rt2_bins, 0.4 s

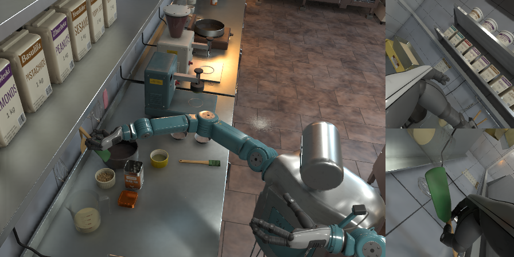R 574 -710 317, 62 -78 3, 78 62 -8, 4, tips 18 33 106, 18 59 108, 6 45 63. L 394 47 563, 7 -100 1, -99 -7 7, 96, tips 15 12 123, 21 -106 124, 4 -106 125. Camera 891 322 1227, -49 -60 -63, -81 59 7

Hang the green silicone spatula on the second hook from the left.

0 146 107 116 88 92 139 255 127 129 128 128 127 128 128 128 128 128 128 128 128 128 128 0 128 128 128 128 128 128 128 128 128
